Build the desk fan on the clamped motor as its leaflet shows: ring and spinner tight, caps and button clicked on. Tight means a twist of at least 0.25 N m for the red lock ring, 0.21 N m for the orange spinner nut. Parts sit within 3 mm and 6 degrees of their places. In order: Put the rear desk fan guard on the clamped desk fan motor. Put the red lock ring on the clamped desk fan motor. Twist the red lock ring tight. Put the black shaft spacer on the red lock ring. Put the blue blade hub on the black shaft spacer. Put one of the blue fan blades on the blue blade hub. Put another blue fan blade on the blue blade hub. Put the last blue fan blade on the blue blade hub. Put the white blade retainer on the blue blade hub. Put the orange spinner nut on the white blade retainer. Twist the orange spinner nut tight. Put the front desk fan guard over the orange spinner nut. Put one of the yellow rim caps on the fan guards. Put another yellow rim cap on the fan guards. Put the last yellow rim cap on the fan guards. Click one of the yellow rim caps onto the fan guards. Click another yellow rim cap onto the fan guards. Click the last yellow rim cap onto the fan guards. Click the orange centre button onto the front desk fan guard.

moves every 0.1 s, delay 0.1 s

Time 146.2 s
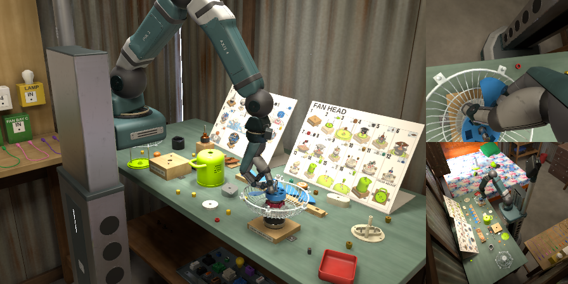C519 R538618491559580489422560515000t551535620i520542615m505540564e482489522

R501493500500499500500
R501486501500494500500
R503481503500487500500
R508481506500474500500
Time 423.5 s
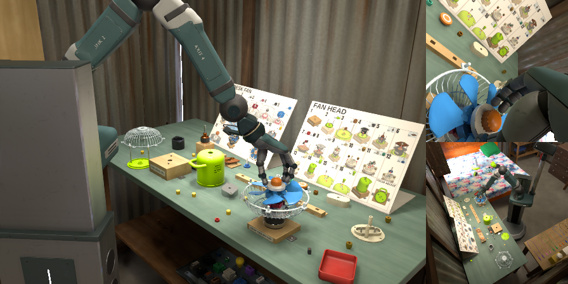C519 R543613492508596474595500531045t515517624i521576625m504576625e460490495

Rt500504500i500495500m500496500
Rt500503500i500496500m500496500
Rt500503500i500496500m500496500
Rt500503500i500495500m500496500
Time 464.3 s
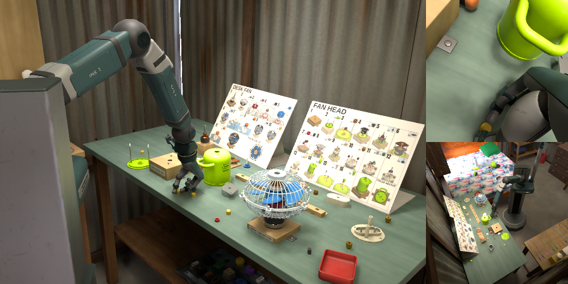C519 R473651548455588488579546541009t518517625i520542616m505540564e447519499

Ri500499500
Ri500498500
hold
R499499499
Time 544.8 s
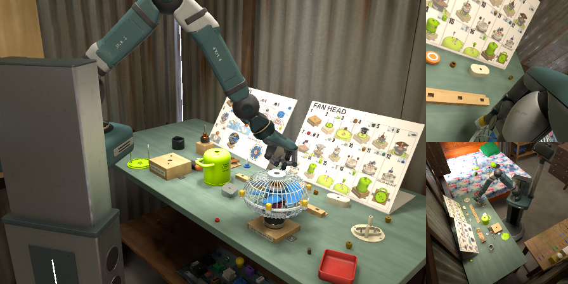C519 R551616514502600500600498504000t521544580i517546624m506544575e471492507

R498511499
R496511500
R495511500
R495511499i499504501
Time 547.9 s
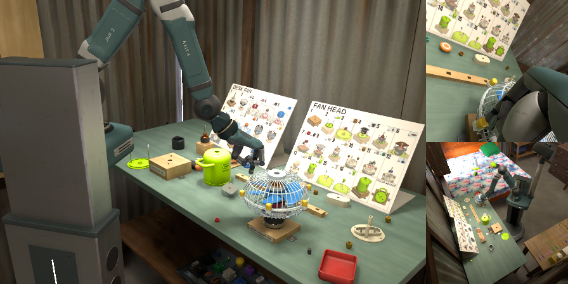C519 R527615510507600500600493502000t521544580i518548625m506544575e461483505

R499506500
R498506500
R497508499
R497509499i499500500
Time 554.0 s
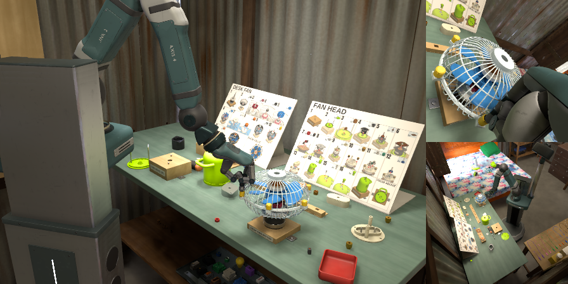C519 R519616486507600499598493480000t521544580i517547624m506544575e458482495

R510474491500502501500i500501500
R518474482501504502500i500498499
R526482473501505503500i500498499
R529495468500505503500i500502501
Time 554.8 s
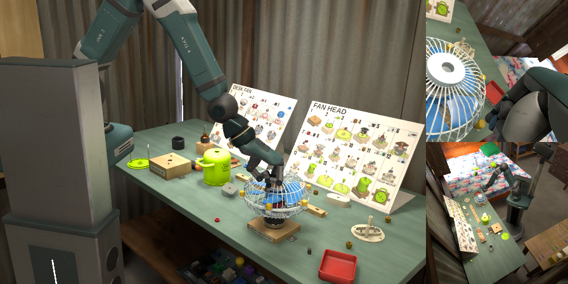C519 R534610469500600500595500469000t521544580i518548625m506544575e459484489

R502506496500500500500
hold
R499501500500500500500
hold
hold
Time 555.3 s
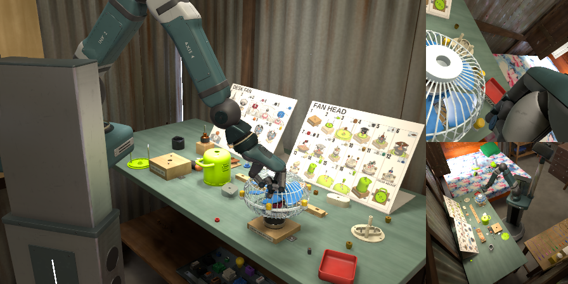C519 R535612468500600500595500469000t521544580i518548625m506544575e461485488

R500503499
R500507499
R500509500
R499510500
R499508500
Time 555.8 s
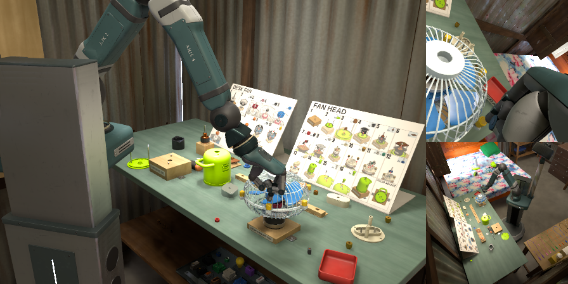C519 R535615468500600500595500469000t521544580i518548625m506544575e463487487

R499506500
R498507500
R497509500i499501500
R496510501
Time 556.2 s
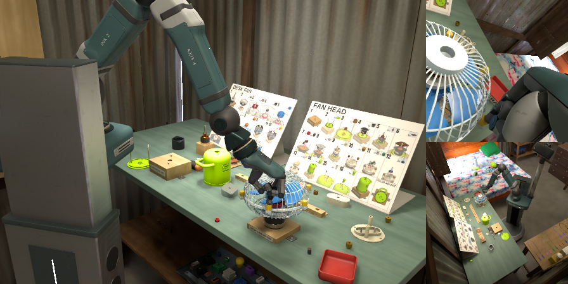C519 R535616467501600499595499469000t521544580i518546624m506544575e464488487

R495511501i499502501
R495511499501501502500i499500500
hold
R497511499500500502500i499503501
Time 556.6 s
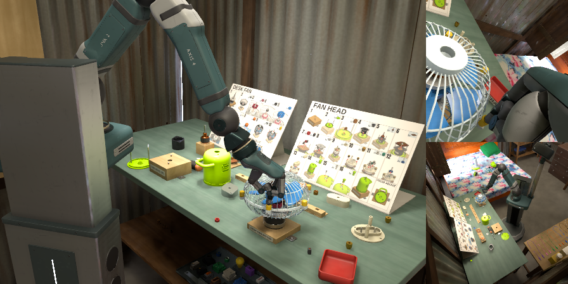C519 R535616468501600500595499468000t521544580i517546624m506544575e464488487

R498511500i499503501
R497511502500499502500
R495511502i499505502
R494511502i499506502
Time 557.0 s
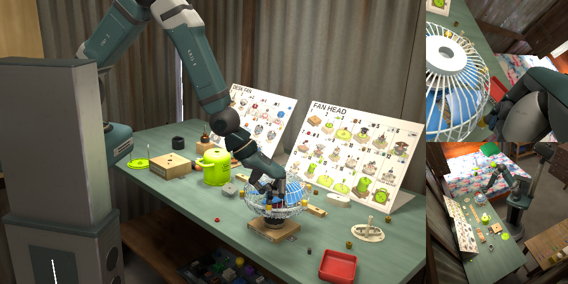C519 R535616468501600500595499469000t521544580i518545624m506544575e464488487

R494511501
R496511500
R497511499i499504501
hold
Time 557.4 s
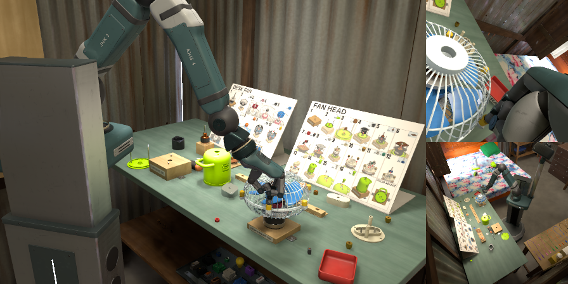C519 R535616468501600500595499469000t521544580i517547624m506544575e464488487

hold
R497510500i499506502
R498508500
R499504500
R501497500
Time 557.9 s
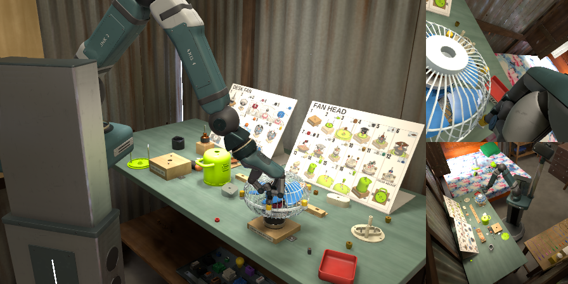C519 R535616468501600500595499469000t521544580i517548625m506544575e464488487

R505486500
R512476501500499500500i500501500
R524475504500497500500i500497499
R537480507500496500500i501496499
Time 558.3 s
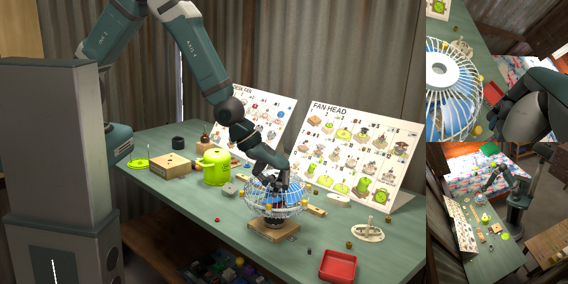C519 R540608469500600500596500471000t521544580i517551625m506544575e461485489

R542493508500496500500
R540505509500496500500
R530513508
R518516505500499499500
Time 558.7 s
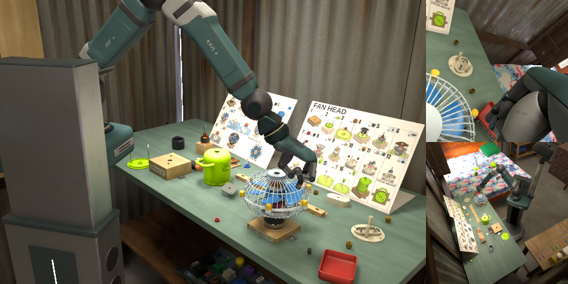C519 R557608472499600500597501476000t521544580i518548625m506544575e469492490

R508512503500499499500
R503506502
R501503501
hold
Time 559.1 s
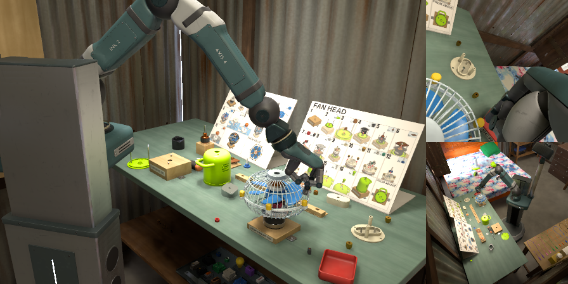C519 R559612472500600500597500477000t521544580i518548625m506544575e472494490

R500500500
hold
hold
R500503500
R500507499
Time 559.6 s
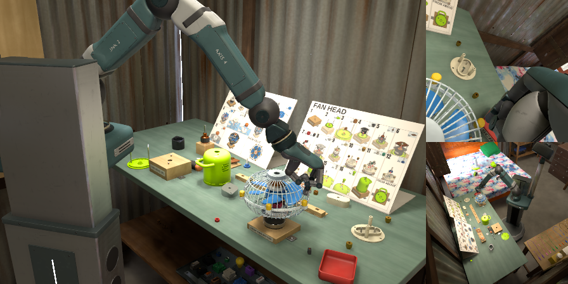C519 R559612472500600500597500477000t521544580i518548625m506544575e472495490

R499509499
R499510500
R499508500
R499506500
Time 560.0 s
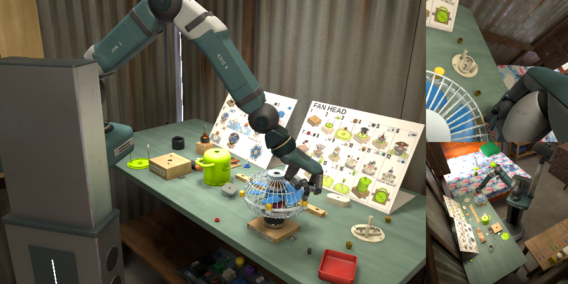C519 R559616472500600500597500477000t521544580i518547624m506544575e474496489

R498508500
R497510500i499501500
R497511500
R496512499
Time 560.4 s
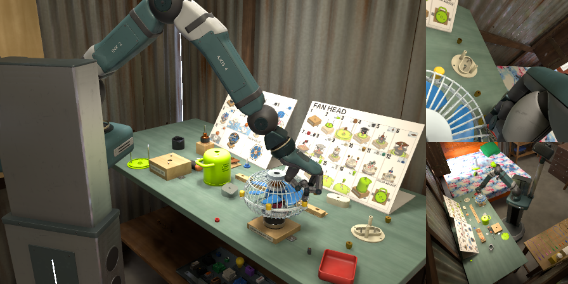C519 R559616472501600500597499476000t521544580i518546624m506544575e474497489

R496512498
R496512498500501502500i499501501
hold
R497512500500500502500i499503501
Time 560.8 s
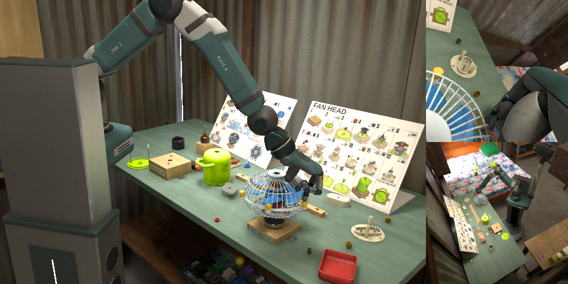C519 R559616472502600500597498476000t521544580i518545624m506544575e474497489

R496512501500499502500
R495512502i499503501
R494512501i499505502
R494512500
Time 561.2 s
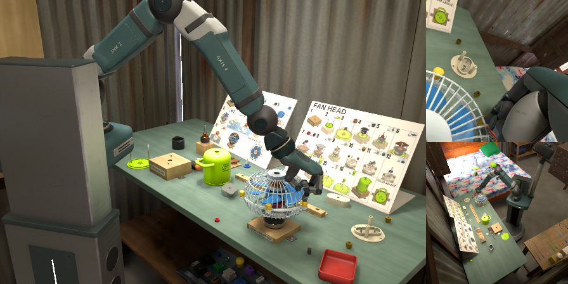C519 R559616472502600500597498476000t521544580i517546624m506544575e474497489

Ri499505501
R497512499
Ri499505502
Ri499504501
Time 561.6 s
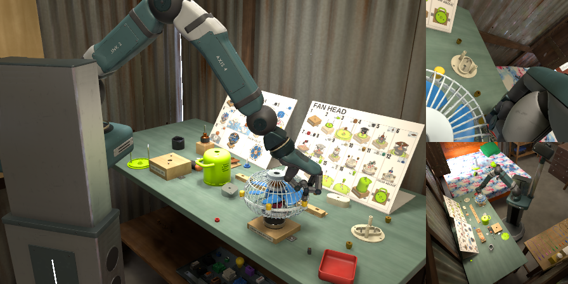C519 R559616472502600500597498476000t521544580i517546624m506544575e474497489

Ri499506502
Ri499504501
hold
Ri499503501
R497510500i499504502
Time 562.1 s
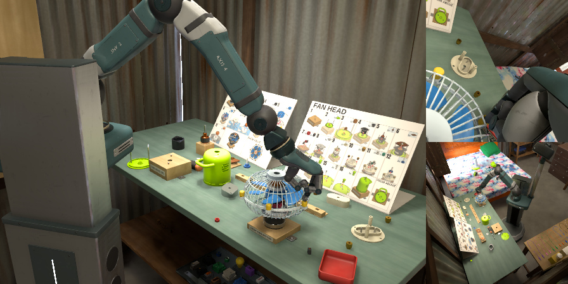C519 R559616472502600500597498476000t521544580i517547624m506544575e474497489

R498505500
R499499500i499505501
R502488503500499501500
R505476509500498500500
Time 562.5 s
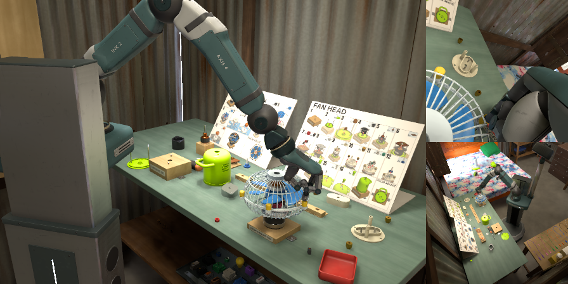C519 R559614473500600500597500477000t521544580i517548625m506544575e473495490

R508473522500496500500i500502501
R513478534500493500500i500501500
R515492540500492501500i500499500
R513505541500492501500i500499500
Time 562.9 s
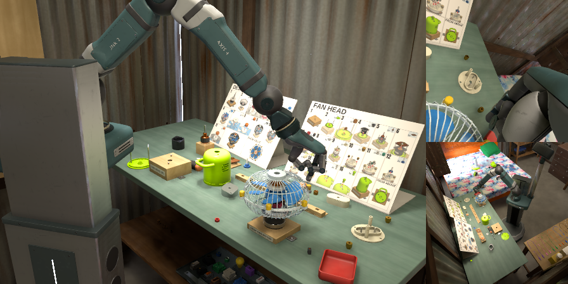C519 R564606485500600500599500486000t521544580i517549625m506544575e471493495

R509513532500494500500i500499500
R506516520500497499500
R503512511
R501507505500499500500
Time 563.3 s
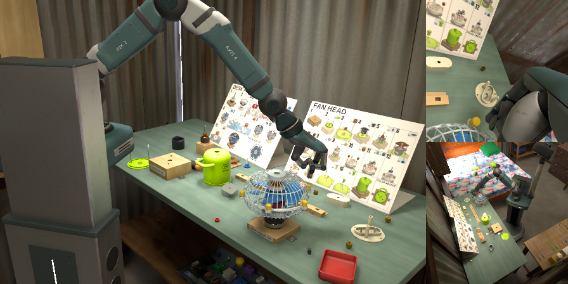C519 R567611495500600500600500492000t521544580i517548625m506544575e475496499

hold
hold
hold
R500503500
R500507500
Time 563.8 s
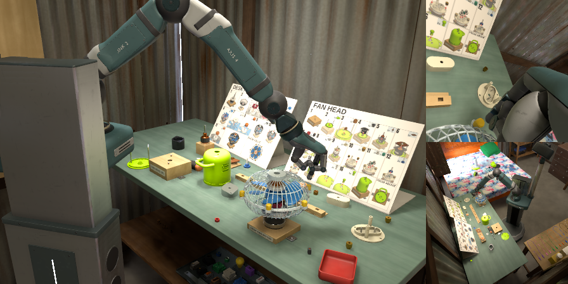C519 R567612495500600500600500492000t521544580i517548625m506544575e476497499

R500509500
R500510500
R499508500
R499506500
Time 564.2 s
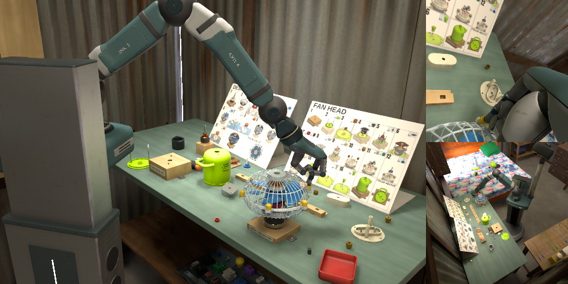C519 R567616495500600500600500492000t521544580i517547624m506544575e478499499

R499506500500501500500
R498507500i500501500
R497509499
R497510499500500501500
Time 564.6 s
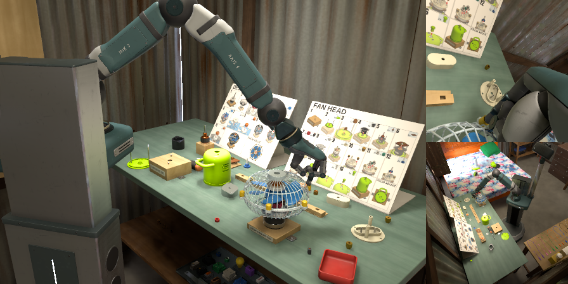C519 R567616495501600500600499492000t521544580i518546624m506544575e478499499

R497511500
R496512499
R496513498
R496513497
R497512498i499503501
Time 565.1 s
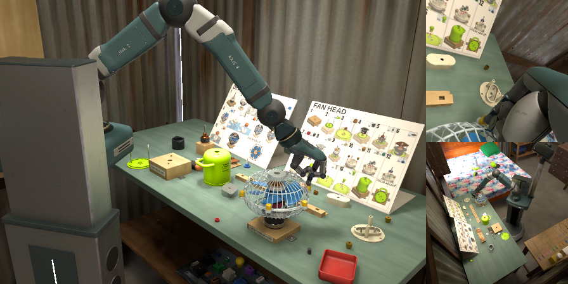C519 R567616495502600500600498491000t521544580i518545623m506544575e478500499

R498512500
R497512501i499504501
R495512501
R494512500
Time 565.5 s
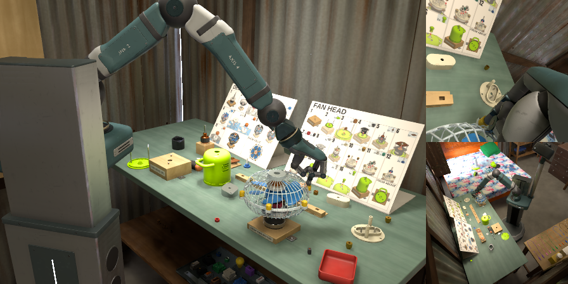C519 R568616495502600500600498491000t521544580i518545623m506544575e478500499

R494512499i499505502
R495513499i499505502
R497513499i499505502
hold
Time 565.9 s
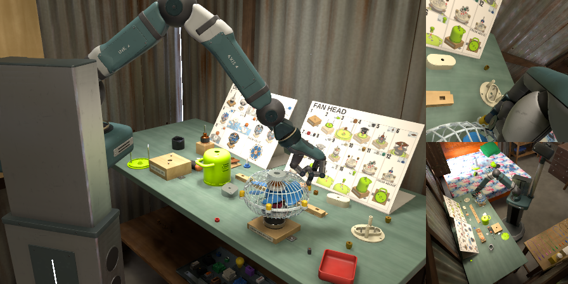C519 R567616495502600500600498491000t521544580i517547624m506544575e478499499

Ri499505501
hold
Ri499506502
Ri499505501
R497512499i499507502
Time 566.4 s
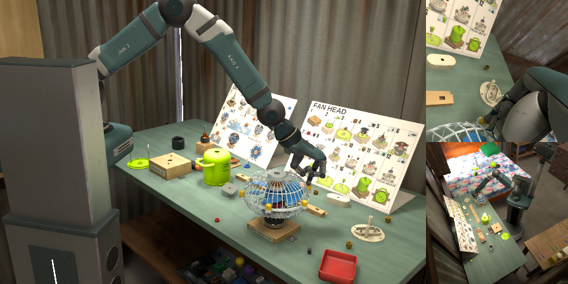C519 R567616495502600500600498491000t521544580i517547624m506544575e478499499

R497511499
R497506499i499505501
R498500500
R498490499i499504501
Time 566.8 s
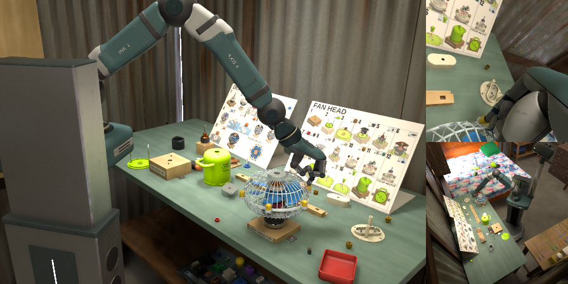C519 R567616495501600500600499492000t521544580i517550624m506544575e478499499

R498479499
R499470499i500498500
R499470499
R500478500
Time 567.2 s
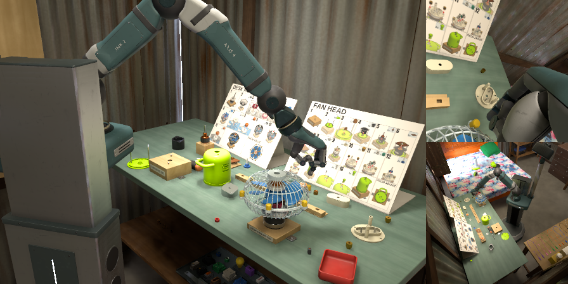C519 R566605495500600500600500492000t521544580i517551625m506544575e472493499

R500488500i501496499
R500494500
Ri500498500
hold
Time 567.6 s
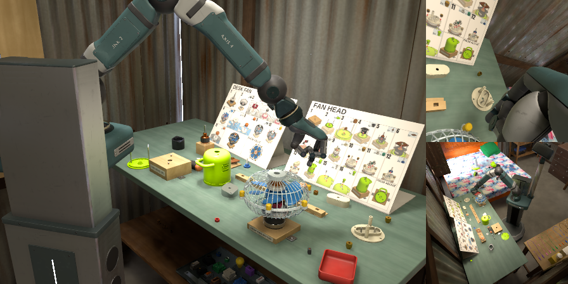C519 R566601495500600500600500492000t521544580i517547624m506544575e470491499

hold
Rt500500502i499504501
Rt499498517i498519505m500500511
Rt497482538i500539505m499510532
Rt495454541i502546502m498539547
